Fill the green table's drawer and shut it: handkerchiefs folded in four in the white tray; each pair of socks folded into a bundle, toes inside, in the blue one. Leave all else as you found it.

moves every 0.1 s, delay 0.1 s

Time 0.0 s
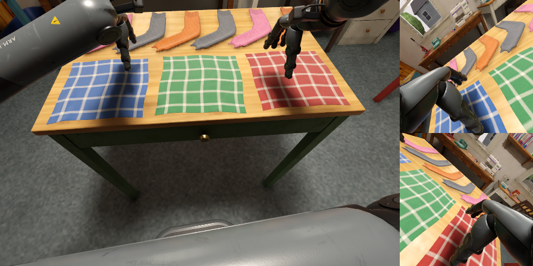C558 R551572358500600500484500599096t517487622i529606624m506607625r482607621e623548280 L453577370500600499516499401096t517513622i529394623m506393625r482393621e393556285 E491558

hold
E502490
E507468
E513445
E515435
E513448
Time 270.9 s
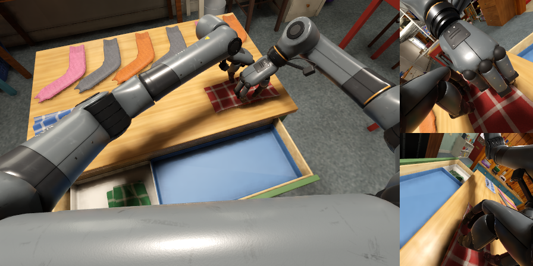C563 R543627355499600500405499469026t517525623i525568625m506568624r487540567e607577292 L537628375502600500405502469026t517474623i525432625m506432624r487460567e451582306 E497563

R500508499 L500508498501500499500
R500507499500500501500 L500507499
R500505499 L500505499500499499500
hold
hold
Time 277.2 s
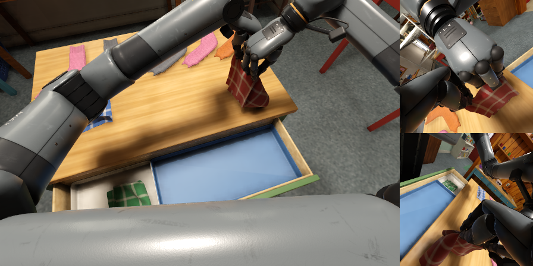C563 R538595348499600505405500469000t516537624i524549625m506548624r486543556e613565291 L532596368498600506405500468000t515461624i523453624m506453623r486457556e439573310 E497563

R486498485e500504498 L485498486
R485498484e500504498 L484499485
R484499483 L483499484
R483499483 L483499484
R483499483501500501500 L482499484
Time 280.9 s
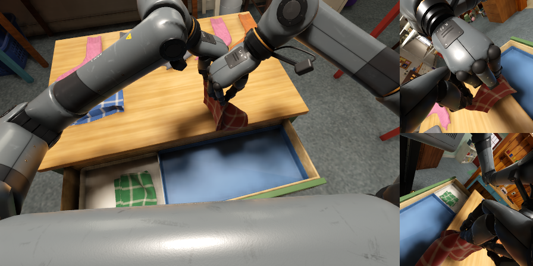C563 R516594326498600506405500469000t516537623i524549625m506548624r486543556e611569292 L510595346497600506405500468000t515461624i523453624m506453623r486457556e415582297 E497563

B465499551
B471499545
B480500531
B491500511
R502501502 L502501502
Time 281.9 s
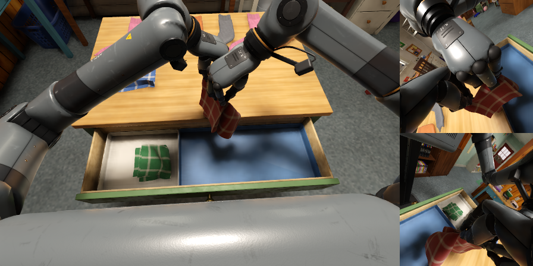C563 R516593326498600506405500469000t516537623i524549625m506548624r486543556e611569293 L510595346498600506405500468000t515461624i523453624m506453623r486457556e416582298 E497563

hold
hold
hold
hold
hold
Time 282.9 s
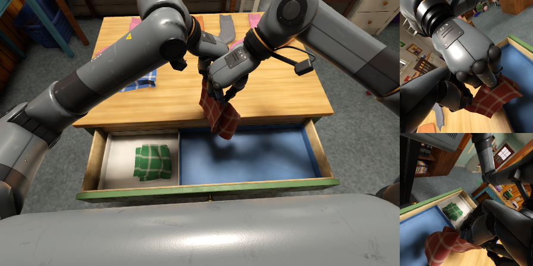C563 R516594326498600506405500469000t516537623i524549625m506548624r486543556e611569292 L510595346498600506405500468000t515461624i523453624m506453623r486457556e415582298 E497563

hold
hold
hold
hold
hold
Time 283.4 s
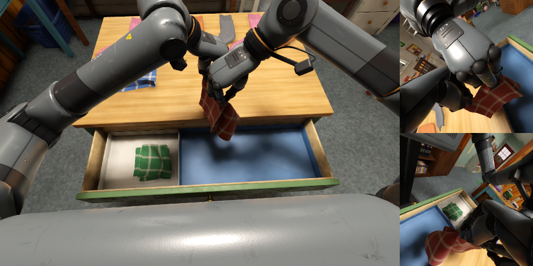C563 R516594326498600506405500469000t516537623i524549625m506548624r486543556e611569292 L510595346498600506405500468000t515461624i523453624m506453623r486457556e415582298 E497563

hold
hold
hold
hold
hold
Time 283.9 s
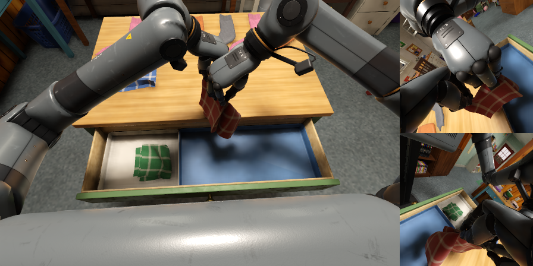C563 R516594326498600506405500469000t516537623i524549625m506548624r486543556e611569292 L510595346498600506405500468000t515461624i523453624m506453623r486457556e415582298 E497563

hold
hold
hold
hold
hold
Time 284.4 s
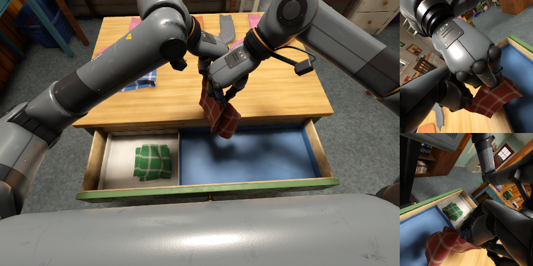C563 R516594326498600506405500469000t516537623i524549625m506548624r486543556e611569292 L510595346498600506405500468000t515461624i523453624m506453623r486457556e415582298 E497563

hold
hold
hold
hold
hold
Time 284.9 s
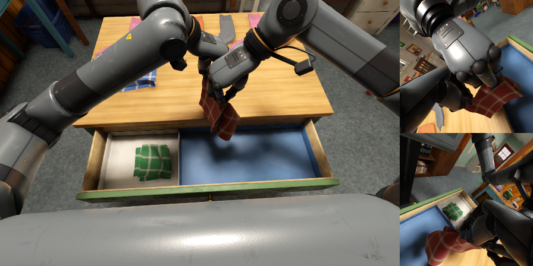C563 R516594326498600506405500469000t516537623i524549625m506548624r486543556e611569292 L510595346498600506405500468000t515461624i523453624m506453623r486457556e415582298 E497563

hold
hold
hold
hold
hold
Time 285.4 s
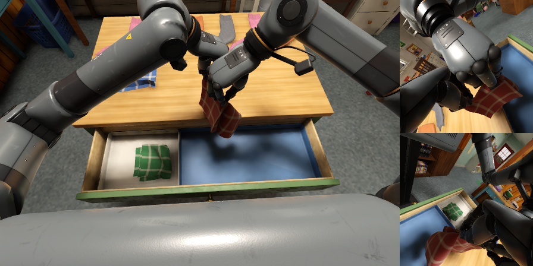C563 R516594326498600506405500469000t516537623i524549625m506548624r486543556e611569292 L510595346498600506405500468000t515461624i523453624m506453623r486457556e415582298 E497563

hold
hold
hold
hold
R496500495500502500500 L497500494500502500500
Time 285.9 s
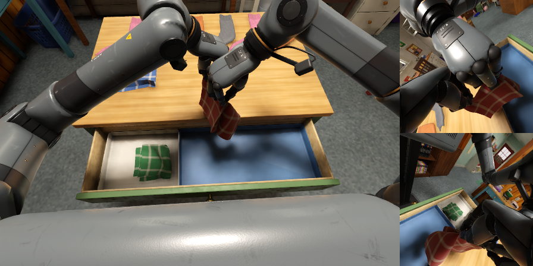C563 R516594326498600506405500469000t516537623i524549625m506548624r486543556e611569292 L510595346498600506405500468000t515461624i523453624m506453623r486457556e415582298 E497563

R492500489500503500500 L495500488500504500500
R490500485500504500500 L493500484500504500500
R489500484500505500500 L492500483500505500500
R488500484500505500500 L490501483500506500500
R486500483500505500500 L489501482500506500500
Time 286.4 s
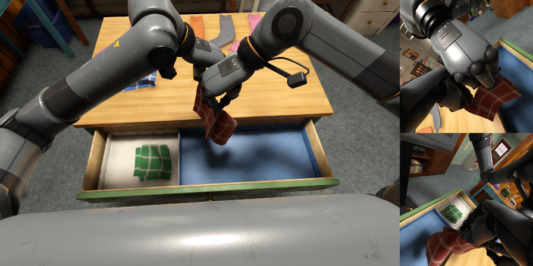C563 R511594319498600506403500476000t516537623i524549625m506548624r486543556e611569292 L506595338498600507403500477000t515460623i523454623m506453624r486457556e410583294 E497563

R484501482500506500500 L488502481500507500500
R483501482500507500500 L487502481499508500500
R483501482500507500500 L486502482499508500500
R482501483500507500500 L485502483500507501500
R480501484500507500500 L484503485500506501500t503492498i500499500m500499500r500501501
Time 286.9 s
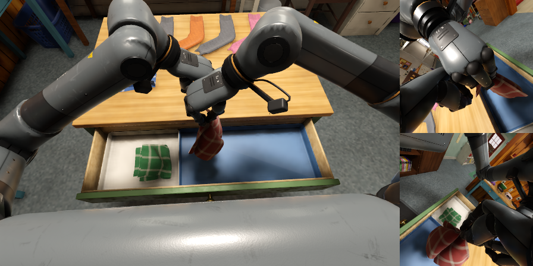C563 R502594310500600507401500488000t516537623i524549625m506548624r486543556e608569295 L499596329499600507401500490000t515460623i523454623m506454623r486457556e403584287 E497563

R479502485500506500500 L482504486499505500500r500501503
R479505486 L481507486r500501503
R479508486 L480510487t502494498i500499500m500499500r500500501
R478511486 L480513488t502499500i500496501m500498501r500501501
R478514487 L480515489m500498501r500501503
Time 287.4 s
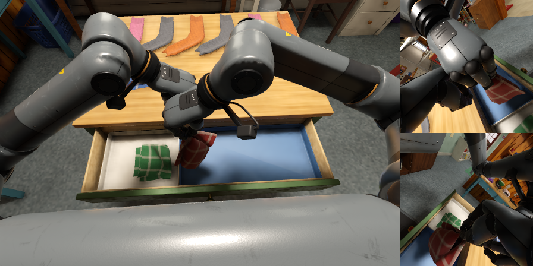C563 R490598302500600507400500493000t516537623i524549625m506548624r486543556e599572303 L489600321500600507400501494000t515461624i524452624m506451624r487458559e394584275 E497563

R478517489 L480516490t501499499r500501504e489506472
R478518491500501500500e478521503 L480516493r500501504e503524468
R479517493e477527498 L480516495e510530469
R481516495e479525496 L481515497500500501500t501497499i500497500m500501499e505518473
R482516497e481519497 L483515498t502496499i500497500r500500499e498506478
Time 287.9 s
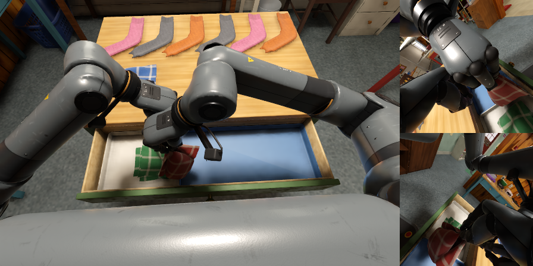C563 R479607297500600507400500494000t516537623i524549625m506548624r486543556e587583304 L478609318500600507400501494000t514462623i524452624m506450624r487460564e394593259 E497563

R482516498e483516497 L484515498i500497500
R483516498e484518494 L484515498t502496499r500499498
R485515498e484521490 L485514499
R487514498e485523487 L487513499i500496500
R488513499e486521486 L489512499t501497499i500496500
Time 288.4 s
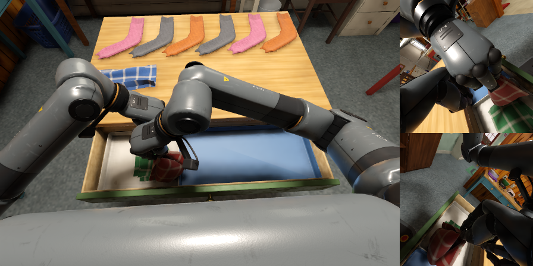C563 R471615296500600507400500494000t516537623i524549625m506548624r486543556e580591302 L470616317500600507400500494000t514461623i524452624m506450624r487459562e392593251 E497563

R489512500e488516487 L490512499i500496500
R491510499e491512490 L491510500i500496500
R495507499e495507495 Li500496500
Re498502498 Li500496500
L500500500i500496500
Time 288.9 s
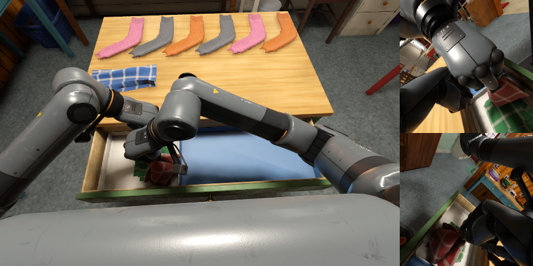C563 R466620296500600507400500494000t516537623i524549625m506548624r486543556e574599296 L466621317500600507400500494000t514461623i524452624m506450624r487459562e390592246 E497563

Li500496500
Li500496500
Li500496500
Li500496500
Li500496500
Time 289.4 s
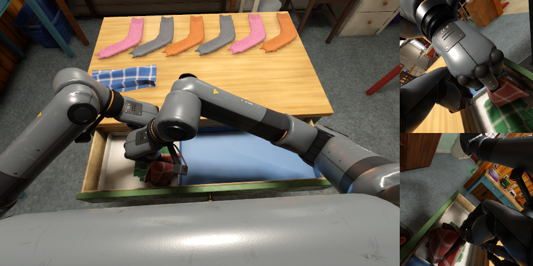C563 R466620296500600507400500494000t516537623i524549625m506548624r486543556e574599296 L466621317499600507400500494000t514461623i524452624m506450624r487459562e390593246 E497563

Li500496500
Li500496500
Li500496500
R500498501 L500499500t501498499i500495501
R501493501e497502500 L497496502t501505500i501489502m500493501r500501501
R501488501500499500500e495504498 L494493505t501516500i502477502m500482501r500501504
R502485502e493505496 L492491506t501522500i502474501m500478501r500501505
R502483503500499500500e494501500 L492490507499500500500i502480499m500482500
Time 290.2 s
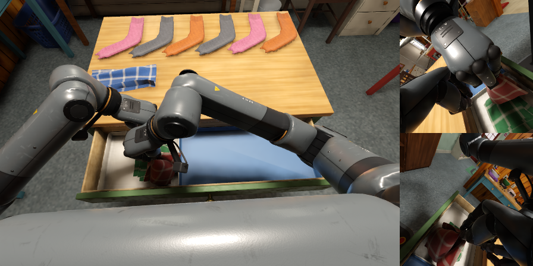C563 R467616296500600507400500493000t516537623i524549625m506548624r486543556e572600295 L464619318499600507400500494015t515470623i525439627m506439625r487460564e390592247 E497563

R503482504e496497505 L491489508t500509500i501489498m500490500
R504481505500499500500 L490488509
R505481506 L490489510499500500500t501500500i500499499
R505481506500498499500 L491489511
R506481508500497499500 L491489512499500500500i500501500
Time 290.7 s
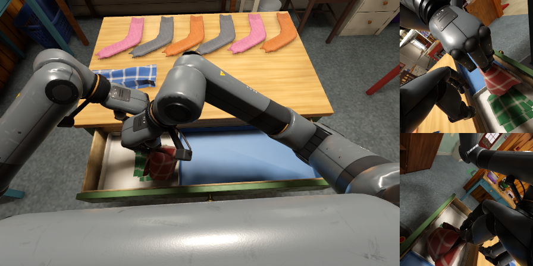C563 R469606299499600507400500492000t516537623i524549625m506548624r486543556e571597299 L459613323500600505400500494042t516483623i526424625m506425625r487460567e389589251 E497563

R507482510499495500500 L492489514499500500500
R509483512499494500500 L494491515t501499501i500501500
R511483514499493500500 L496492515499500500500
R513483516499492500500 L496494516499501500500
R515484517499492499500 L497495517499503500500t500499500
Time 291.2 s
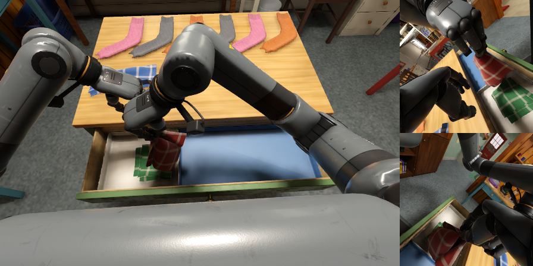C563 R473598304499600506402500483000t516537623i524549625m506548624r486543556e571594302 L456608329500600504400500494041t517482624i526424625m506425625r487460567e389588257 E497563

R516485519499492499500 L498495518499503500500
R516485521499492500500e508486509 L498495519500503500500
R516487521499492500500e509486509 L498495520500503500500
R516489521500492499500 L498495520500503500500
R517491521499492499500 L498496520500503500500
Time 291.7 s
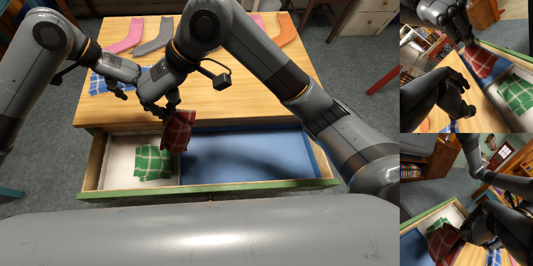C563 R481590315499600504405501468000t516537623i524549625m506548624r486543556e575588306 L454606339500600502400500499040t517481624i526425625m506425625r487460567e391586268 E497563

R516492521499491500500 L498496520500503500500
R515494520499490500500 L498497520499503500500
R515495520500489500500 L498497520
R514496519500488500500 L499497519500502500500
R514496519499488499500e502485508 L500497519500503500500
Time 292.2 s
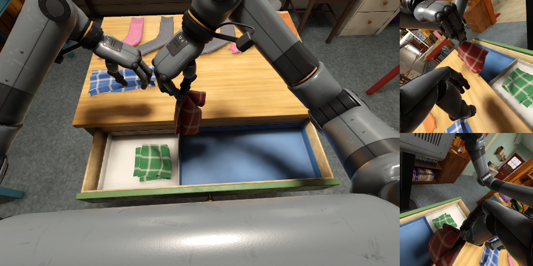C563 R489586326499600503412501452000t516537623i524549625m506548624r486543556e576583309 L453604350500600501400500505040t517481624i526425625m506425625r487460567e395583278 E497563

R514496519499489499500e504480510 L500498519
R513497519500489500500e507479509 L500499518500502501500
R513497518500489500500e507478509 L500499517500502501500
R513497517500490500500e505479508 L500498515500502500500
R512498517500491500500e504480507 L500499513
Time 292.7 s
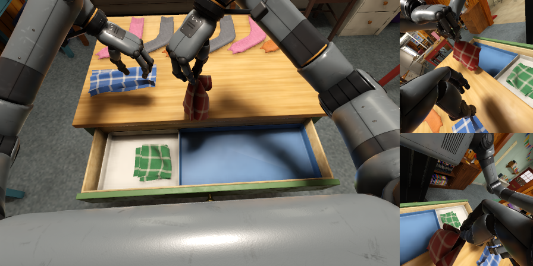C563 R497584337500600502426501433000t515537623i524549625m506548624r486543556e579571314 L453603361500600500400500510040t517481624i526425625m506425625r487460567e400579288 E497563

R510499516499491499500e502480507 L500499511500501500500
R510499515499492499500e502480506 L500500507
R509499513500493500500i499489495e502482505
R509499512500493500500e501485504
R507499510500494500500e498489504
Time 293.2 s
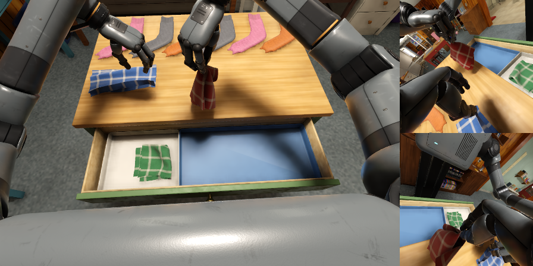C563 R503583345500600500437500422000t515537623i524549624m506548624r486543556e580561317 L453603365500600500401500511040t517481624i526425625m506425625r487460567e402578291 E497563

R504500506
hold
hold
hold
hold
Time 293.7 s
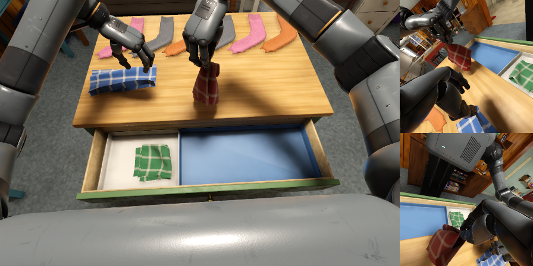C563 R505583348500600500440500420000t515537623i524549624m506548624r486543556e580560318 L453603365500600500401500511040t517481624i526425625m506425625r487460567e402578291 E497563

hold
hold
hold
hold
hold
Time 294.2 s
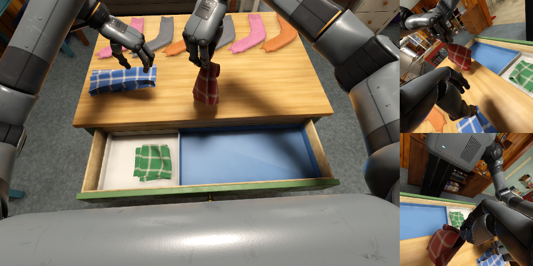C563 R505583348500600500440500420000t515537623i524549624m506548624r486543556e580560318 L453603365500600500401500511040t517481624i526425625m506425625r487460567e402578291 E497563

hold
hold
hold
hold
hold
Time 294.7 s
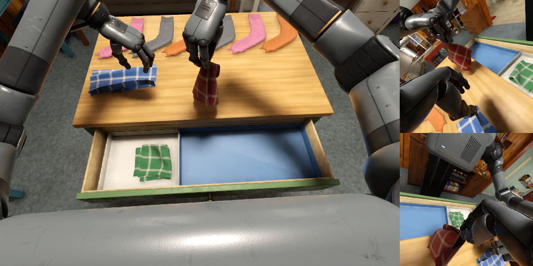C563 R505583348500600500440500420000t515537623i524549624m506548624r486543556e580560318 L453603365500600500401500511040t517481624i526425625m506425625r487460567e402578291 E497563

hold
hold
hold
hold
R499500498502499499500 L505497500499501500500
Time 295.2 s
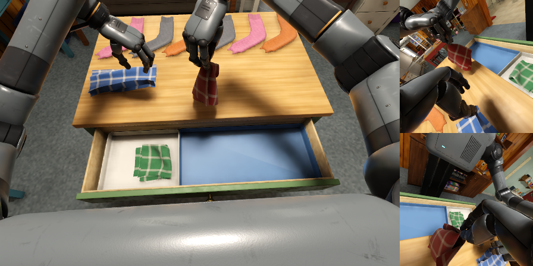C563 R505583348500600500440500420000t515537623i524549624m506548624r486543556e580560318 L453603365500600500401500511040t517481624i526425625m506425625r487460567e402578291 E497563

R497500495503498498500 L510494500497502500500
R496500493504497497500 L513492501495502499500
R496500492505496497500 L515491501494502499500
R496500492506496497500 L517490501494502499500
R495500491506496497500 L518490501494502499500
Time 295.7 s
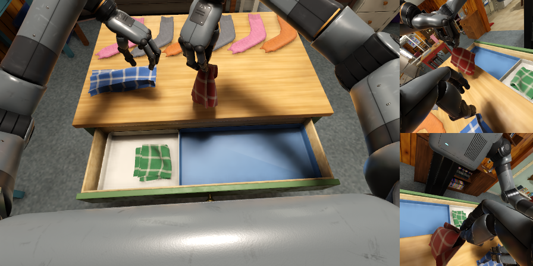C563 R503583344505600509445510417000t515537623i524550624m506548624r486543556e580559318 L461599365501600491401502515040t517481624i526425625m506425625r487460567e407576296 E497563

R495501490506496496500 L519489501494503499500
R495501489507496496500 L520488502493503499500e513487515
R494500489507496496500 L521488501493503499500e511483515
R494500490507496496500e500489502 L521489501493502499500e513485514
R494501490506496497500e500487502 L520489501493502499500e516488513
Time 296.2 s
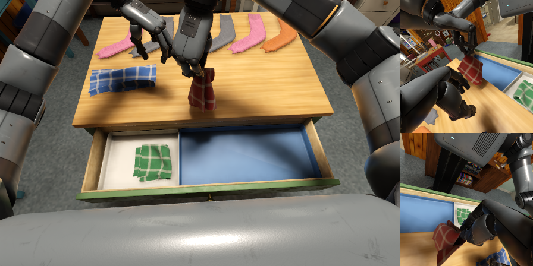C563 R500584339511597522453524415000t515538623i524550625m506548624r486543556e579555319 L471593365502598478402506519040t517481624i526425625m506425625r487460567e415569304 E497563

R495501490506496497500e500488502 L519489501493503499500e515485513
R496501491506496497500 L517490501494502499500e511484511
R496500492505497497500 L516491501495502499500e512487510
R496500492504497497500 L514492501496502499500
R497500494504498497500 L511494501496501500500
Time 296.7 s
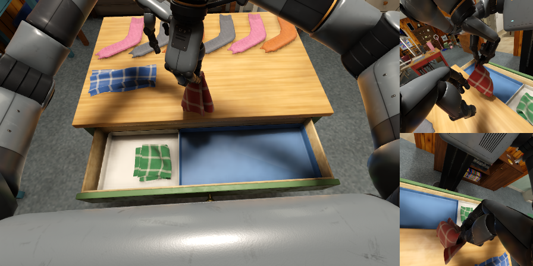C563 R498584335515594532460535415000t516538623i524550625m506548624r486543556e578551320 L481587365502595468403510523040t517481624i526425625m506425625r487460567e422562310 E497563

R498500497 L506497500
hold
R500500499500499500500
L500500500
hold
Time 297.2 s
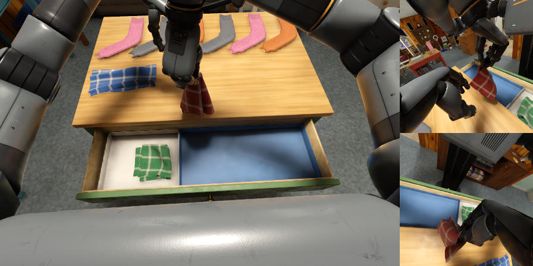C563 R498584334516593534462538416000t516538623i524550625m506548624r486543556e577550321 L482587365502594466403510523040t517481624i526425625m506425625r487460567e424561311 E497563

hold
R500500500
L500499500
L501499500
hold
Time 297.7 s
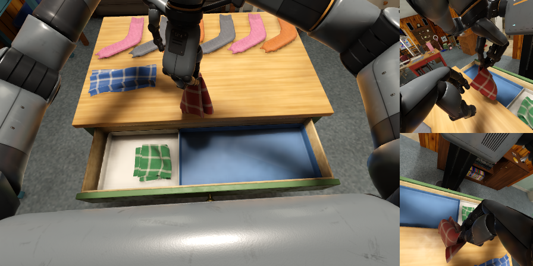C563 R498584334516593534462538416000t516538623i524550625m506548624r486543556e577550321 L482587365502594466403510523040t517481624i526425625m506425625r487460567e424561311 E497563

hold
hold
hold
hold
hold
L507500498499502501500
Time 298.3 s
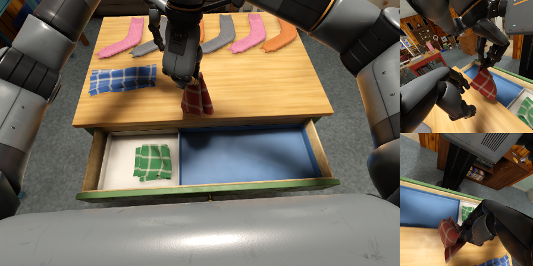C563 R498584334516593534462538416000t516538623i524550625m506548624r486543556e577550321 L483587365502594466403510523040t517481624i526425625m506425625r487460567e424561311 E497563

L515500496498504502500
L521500494498504502500
L523500493497504503500e515492506
L523501493497505504500e516486507
L522501492497506504500
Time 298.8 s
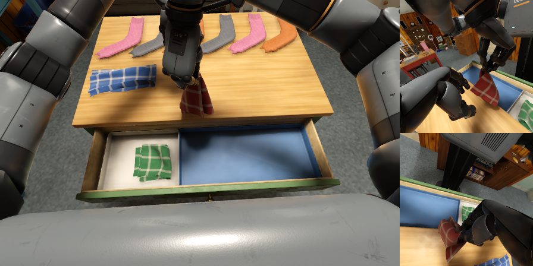C563 R498584334516593534462538416000t516538623i524550625m506548624r486543556e577550321 L491587362495592462405507529040t517481624i526425625m506425625r487460567e432558314 E497563

L521501492496506504500
L519501491496506504500
L516502491496507504500e519491503
L513502490497507504500e516489504
L509502490497506504500e511490502
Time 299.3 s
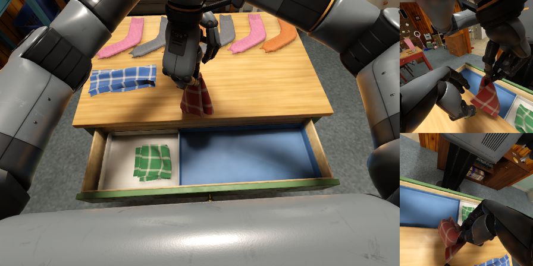C563 R498584334516593534462538416000t516538623i524550625m506548624r486543556e577550321 L500588358485589457408503539040t517481624i526425625m506425625r487460567e441555316 E497563

L505504491497505504500e507494500
L501508491e497497500
L499512491
L497515492
L496516493
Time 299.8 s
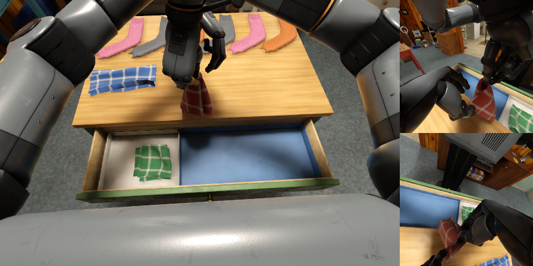C563 R498584334516593534462538416000t516538623i524550625m506548624r486543556e577550321 L502592353477587456411500545040t517481624i526425625m506425625r487460567e441554316 E497563

L495515494
L494513495
L496508497
hold
hold
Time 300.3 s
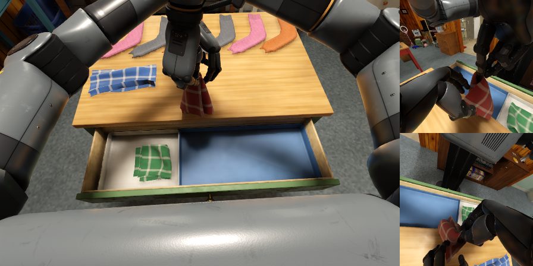C563 R498584334516593534462538416000t516538623i524550625m506548624r486543556e577550321 L500598350477587456411500545040t517481624i526425625m506425625r487460567e437557315 E497563

hold
hold
hold
hold
hold
hold
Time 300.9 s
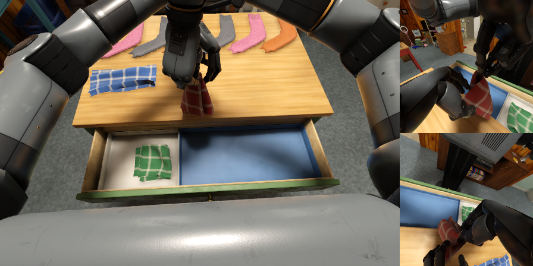C563 R498584334516593534462538416000t516538623i524550625m506548624r486543556e577550321 L500598350477587456411500545040t517481624i526425625m506425625r487460567e437557315 E497563

hold
hold
Lt500496500i500504500m500504500
Lt500495500i500505500m500505500
Lt500495500m500505500
Lt500496500i500505500m500505500
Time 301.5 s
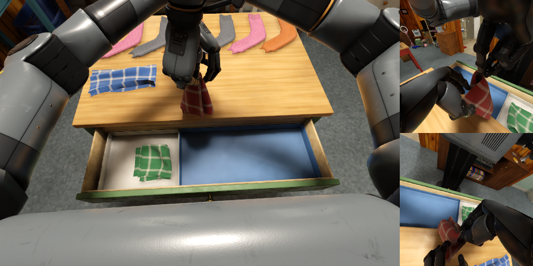C563 R498584334516593534462538416000t516538623i524550625m506548624r486543556e577550321 L500598350477587456411500545033t517478624i526428625m506429625r487460567e437557315 E497563

Lt500496500i500504500m500505500
Lt500496500i500504500m500505500
Lt500496500i500505500m500505500
Lt500496500m500505500
Lt500495500i500505500m500505500
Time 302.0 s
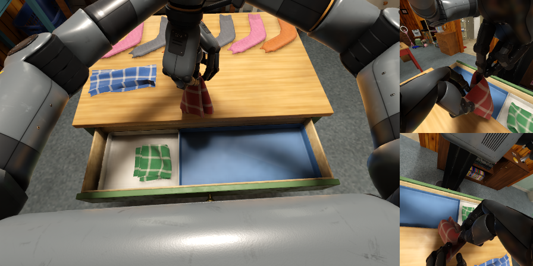C563 R498584334516593534462538416000t516538623i524550625m506548624r486543556e577550321 L500598350477587456411500545020t517472624i525435625m506436625r487460567e437557315 E497563

Lt500495500i500505500m500505500
Lt500495500i500505500m500505500
Lt500495500i500505500m500505500
Lt500495500i500505500m500506500
Lt500495500i500505500m500506500
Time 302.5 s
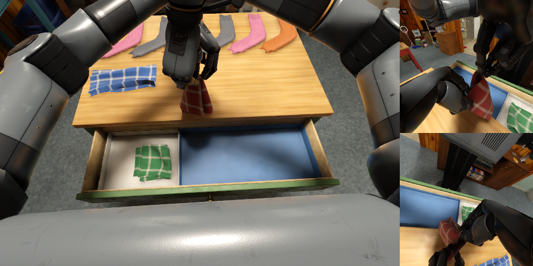C563 R498584334516593534462538416000t516538623i524550625m506548624r486543556e577550321 L500598350477587456411500545006t517465624i524442625m506444625r487460567e437557315 E497563

Lt500495500i499505500m500506500
Lt500495500i499506500m500506500
Lt500494499i499506499
Lt500492499i499507498
Lt500493498i500504499m500504498
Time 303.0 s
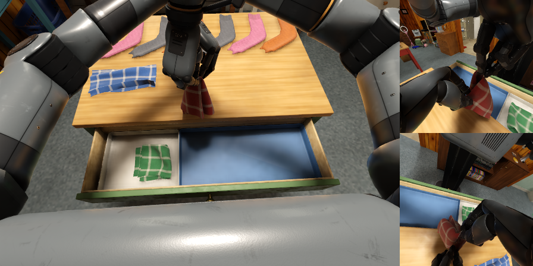C563 R498584334516593534462538416000t516538623i524550625m506548624r486543556e577550321 L500598350477587456411500545000t517462625i524447625m506450626r487460567e437557315 E497563

Lt501484494i499508497m500508495r500500498
Lt503476490i499514495m500512493r500500497
Lt503472488i499515494m500514492
Li499515494r500500497
Lr500500497
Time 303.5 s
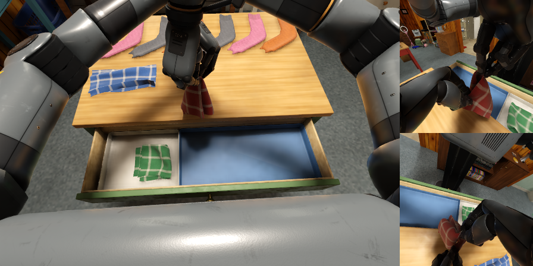C563 R498584334516593534462538416000t516538623i524550625m506548624r486543556e577550321 L500598350477587456411500545000t516462625i524449625m506451625r487460563e437557315 E497563

hold
Lr500500497
hold
Lr500499497
hold
Lr500499498
Lr500499498
hold
Lr500499499
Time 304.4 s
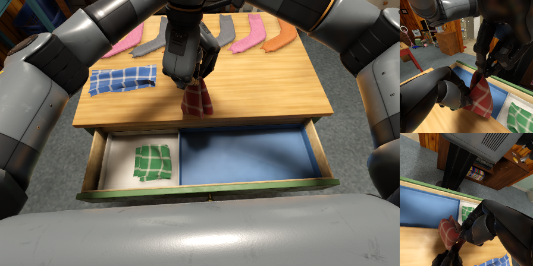C563 R498584334516593534462538416000t516538623i524550625m506548624r486543556e577550321 L500598350477587456411500545000t516462625i524449625m506451625r486457556e437557315 E497563

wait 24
R500500500499503501500 L500498500501498499500
R499501500499507502500 L499497501503497498500
R499502499499509502500 L498496501504496498500
R499502499499509502500 L499495501504495497500
R500501499498510503500 L498495502504494497500
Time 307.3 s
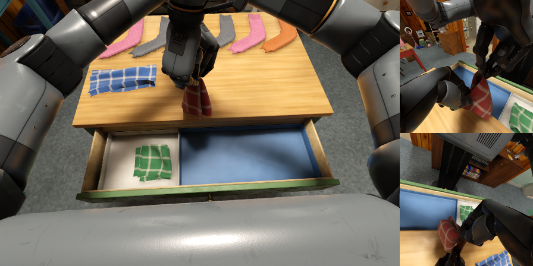C563 R497585334517594531453535419000t516538623i524550625m506548624r486543556e579552320 L500597351482589458409500541000t516462625i524449625m506451625r486457556e432558314 E497563

R500501500498512503500 L498496501504494497500
R500502500498513503500 L498495501505494497500
R499502499498513503500 L498494500506494496500
R500502498497514503500 L498495499506493496500
R500503498497514504500 L498496499506492496500
